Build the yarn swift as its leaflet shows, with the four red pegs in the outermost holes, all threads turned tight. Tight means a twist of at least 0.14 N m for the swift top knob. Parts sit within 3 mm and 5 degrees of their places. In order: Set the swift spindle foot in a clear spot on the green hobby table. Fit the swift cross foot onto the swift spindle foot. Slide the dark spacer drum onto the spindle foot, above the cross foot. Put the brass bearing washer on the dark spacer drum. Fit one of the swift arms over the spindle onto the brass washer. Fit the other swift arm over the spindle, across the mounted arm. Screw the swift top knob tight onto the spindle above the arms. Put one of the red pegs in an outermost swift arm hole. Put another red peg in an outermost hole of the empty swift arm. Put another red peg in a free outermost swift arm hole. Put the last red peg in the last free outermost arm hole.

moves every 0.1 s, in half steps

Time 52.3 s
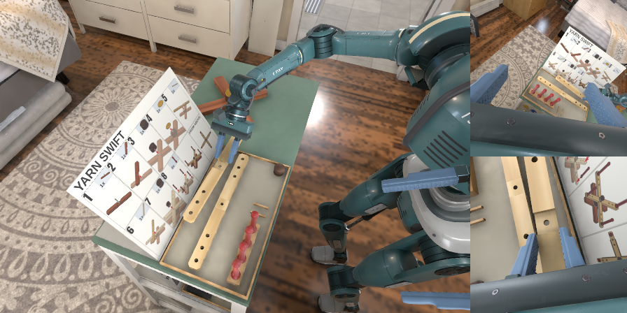C553 R497676385474580446410499543031e570626456 L546579283415550514504480598110e615596219

R552472613498508499500
R551472611501508498500
R552472613501508498500e580464571
R552472613500508500500
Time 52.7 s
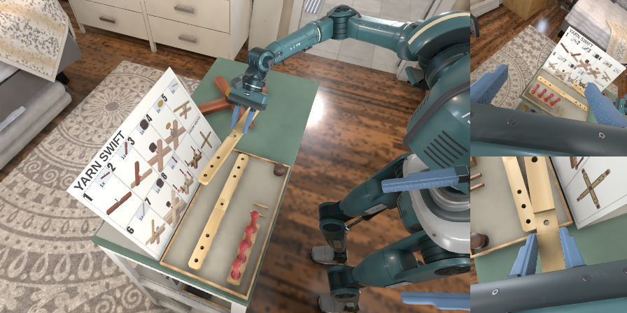C553 R509670409471580448412500548031e587620473 L546579283415550514504480598110e615596219

R551472611498508499500
R551474611498508499500
R550472613500508500500
R548472612500508500500
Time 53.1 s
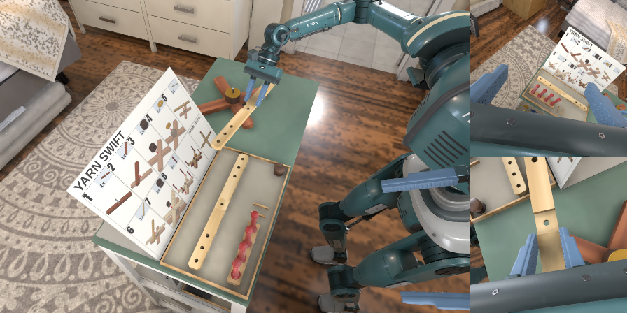C553 R519664433468580450416500554031e606613484 L546579283415550514504480598110e614596219

R539476603500512500500
R526482593500516500500
R509490583500524500500
R491496568500530500500
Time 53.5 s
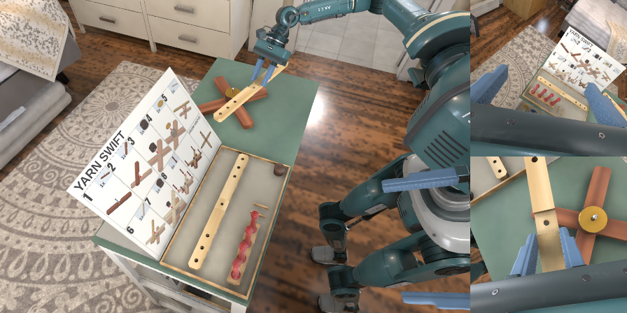C553 R524661452461580454424500565031e618606487 L546579283415550514504480598110e615596219

R471504555501538498500
R454508543501544498500
R446516528502544501500
R446520517501540503500
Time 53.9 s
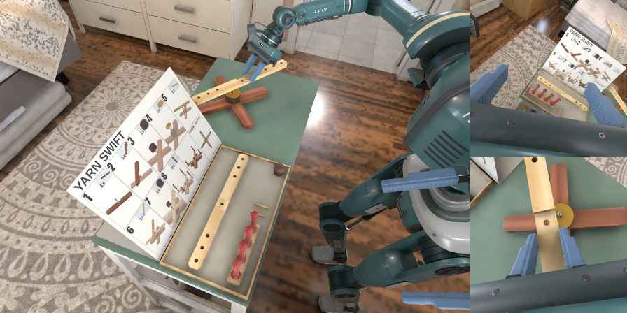C553 R514664460449580469448500585031e616607487 L546579283415550514504480598110e615596219

R458522510501530503500
R476518505500518500500
R490512502500508500500
hold
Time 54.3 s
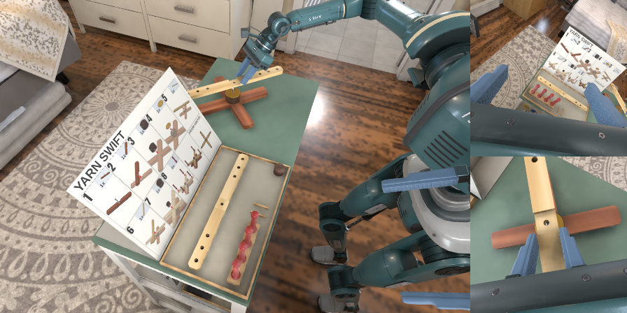C553 R509667461446580475459500591031e612610486 L546579283415550514504480598110e615596219

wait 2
R499502497
R497504497
R495506496
R495508498
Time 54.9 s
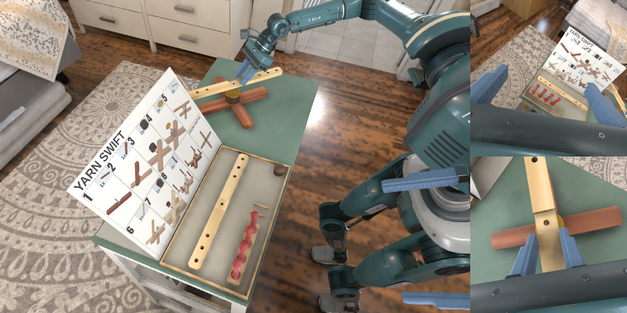C553 R508668461446580475458500591031e612611486 L546579283415550514504480598110e615596219

R496508498
R498510499
R500510500
R500510500
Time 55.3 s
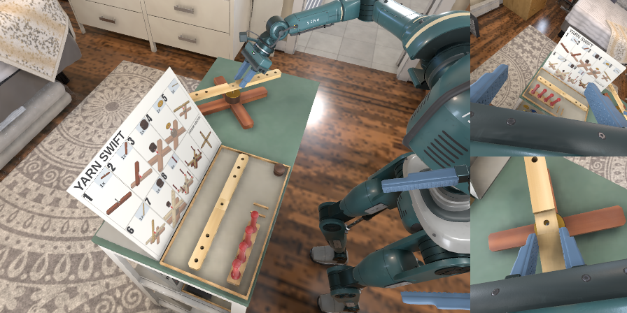C553 R508670461446580475458500591031e611611485 L546579283415550514504480598110e615596219

R501508498
R501510498
R500510500
R500510500
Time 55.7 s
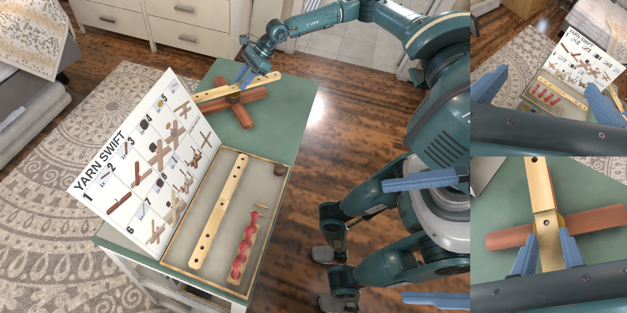C553 R508672460446580475458500591031e611612485 L546579283415550514504480598110e615596219

R500510500
R500510500
R500510500
R500510500
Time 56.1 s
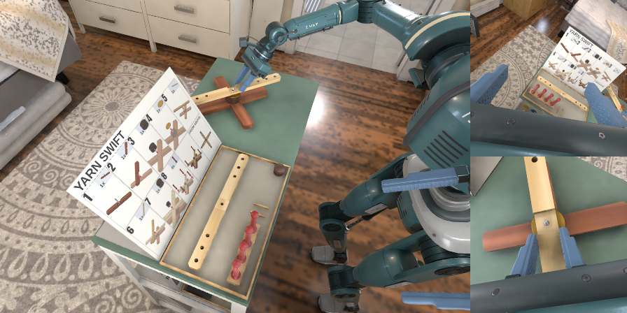C553 R508675460446580475458500591031e610613485 L546579283415550514504480598110e615596219

R500510500
R500508500
R500500500
hold
hold
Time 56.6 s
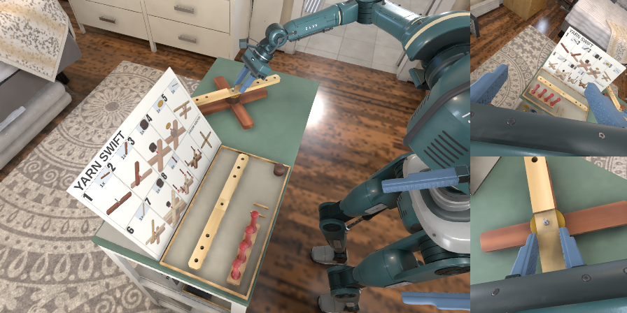C553 R508676460446580475458500591031e610613485 L546579283415550514504480598110e615596219

hold
hold
hold
R500500500500500500514
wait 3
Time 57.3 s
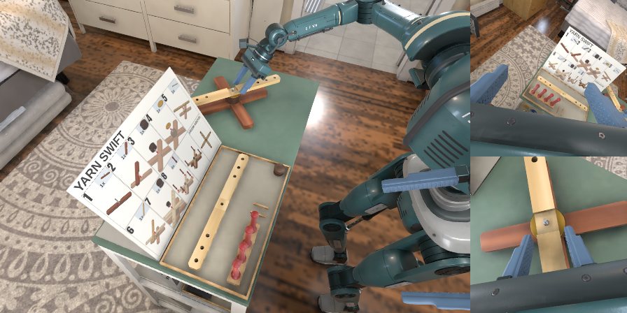C553 R508676460446580475458500591045e610613485 L546579283415550514504480598110e615596219

R502498501
R502490501
R501478498500498500500
R497468481500496500500
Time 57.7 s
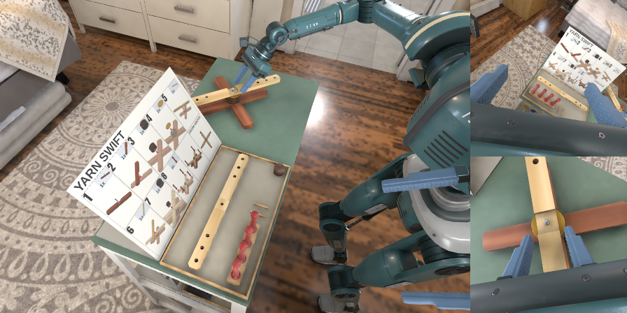C553 R508673460446580475458500591045e611613485 L546579283415550514504480598110e615596219

R494462460500492500500
R490474425501484498500
R489492394501476498500
R487506373500472500500
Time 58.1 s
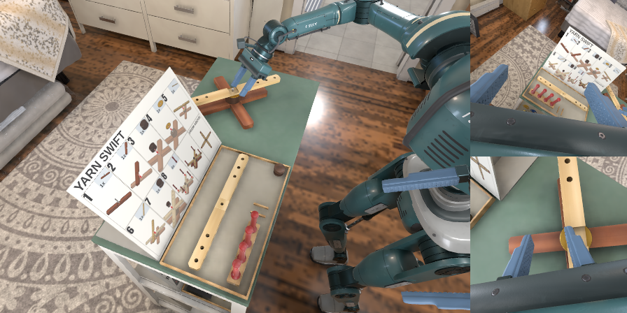C553 R506668445449581469448500585045e606614484 L546579283415550514504480598110e615596219

R487510369500472500500
R488512365500472500500
R487512363500470500497e430528460
R487514364500470500500e427524454
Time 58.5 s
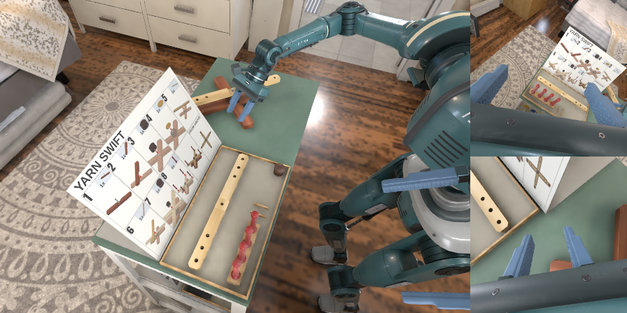C553 R504671417457581459431500572042e593620477 L546579283415550514504480598110e615596219

R488514367500472500500
R488516367498472499500
R488516365498470499500
R489516368500470500500
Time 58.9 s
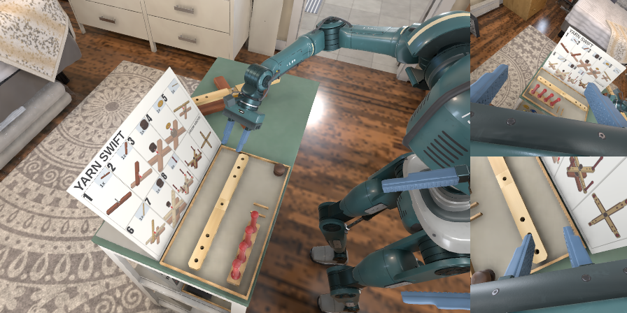C553 R501674388468581451417501556042e577626463 L546579283415550514504480598110e615595219

R490516371500472500500
R490516386500476500500
R491512404500480500500
R493508433500486500500
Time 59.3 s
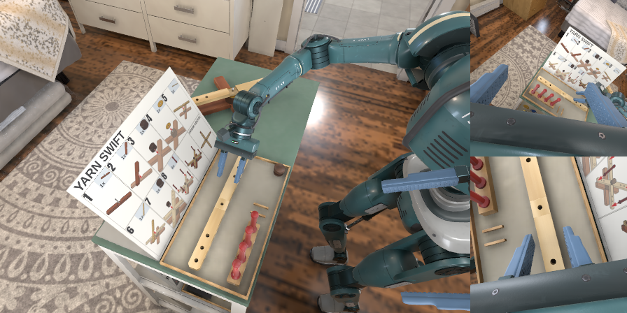C553 R499677363477581446408501539042e565630446 L546579283415550514504480598110e615595219

R497506457499490502500
R500504480
R501500494
hold
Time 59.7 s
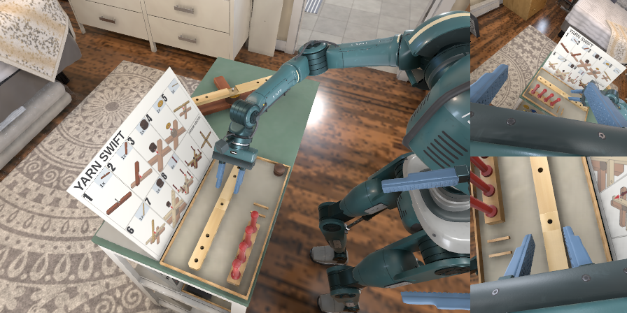C553 R499678357479581445406500535042e563630441 L546579283415550514504480598110e615596219

hold
R497512501
R497524501
R497534501501502498500
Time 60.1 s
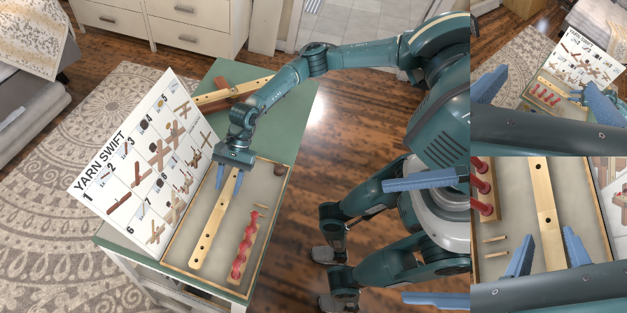C553 R498681357479581445406500535042e563631441 L546579283415550514504480598110e615596219

R497536501
R498532499
R500524500500500500460
R500512500499500502460
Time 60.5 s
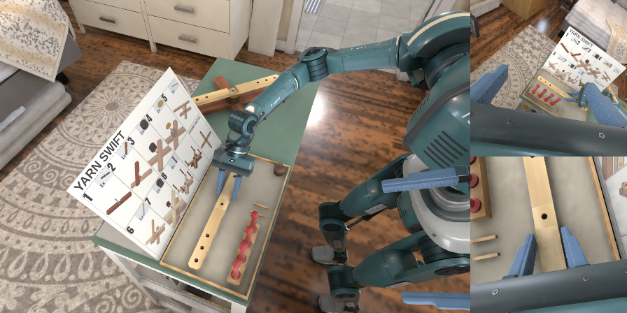C553 R498687357479581445407501536032e564634439 L546579283415550514504480598110e615596219

R500504500500500500464
hold
R500500500500500500500
R500490500
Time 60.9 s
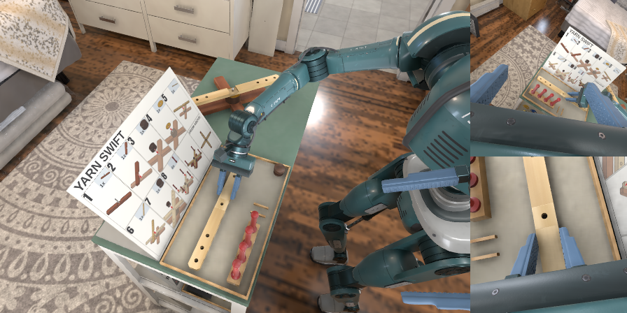C553 R498687357479581445407500536031e564634439 L546579283415550514504480598110e615596219

R502478505
R511460525500504500500
R524446548500506500500
R537442574500508500500
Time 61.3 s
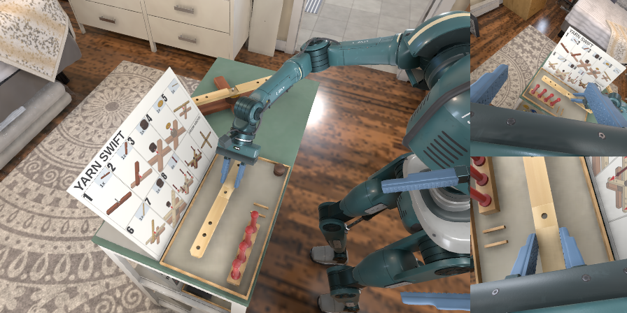C553 R502678364477581446408500539031e566631446 L546579283415550514504480598110e615596219

R546442593500512500500
R551444602498512499500
R553444601498512499500e571458591
R553444601500512500500
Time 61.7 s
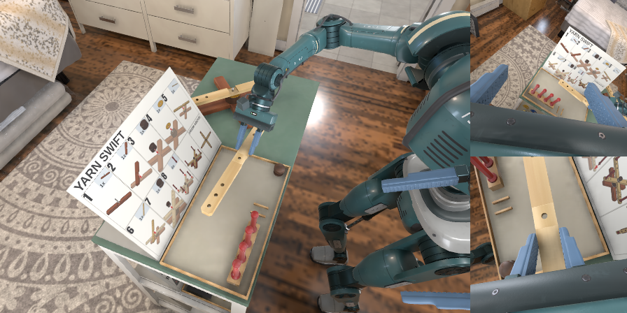C553 R513666386472581448412500547031e579624466 L546579283415550514504480598110e615596219

R552444603500512500500
R550448599501514498500
R545450595501516498500
R539454588500518500500
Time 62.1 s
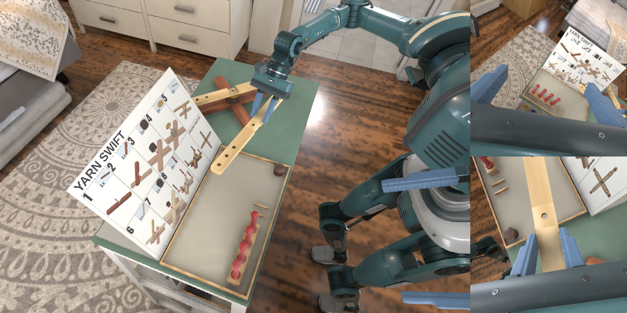C553 R523655406467581452418500557031e596615480 L546579283415550514504480598110e615596219

R535460584498520499500
R528468579498524499500
R524470574500528500500
R516476567500530500500
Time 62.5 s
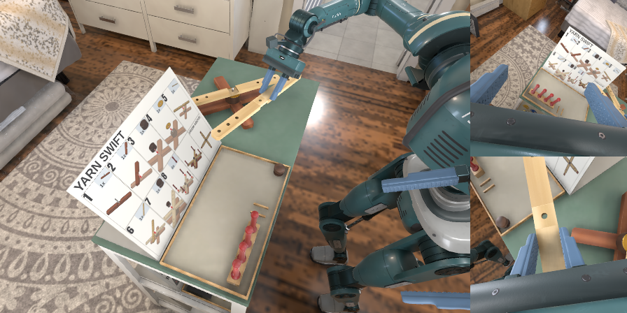C553 R528649423458581459430500571031e613607486 L546579283415550514504480598110e615596219

R511480564500532500500
R505486557500534500500
R502490554502538501500
R496496547502542501500
